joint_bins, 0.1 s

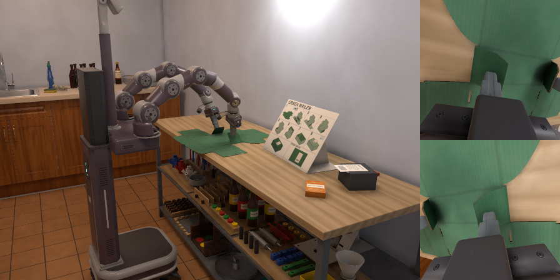R joints -3 49 10 70 26 42 -14, 608 -96 57, 18 30 -94, 1 -95 -31, 0. L joints -3 48 12 71 27 39 -15, 608 95 55, 21 -30 -93, 0 -95 31, 0. Torso joints 633. Base. Camera -478 -1796 602, 46 84 -28, 88 -48 -1

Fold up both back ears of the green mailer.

125 130 129 127 130 124 128 0 125 131 129 126 129 125 129 0 128 128 128 128
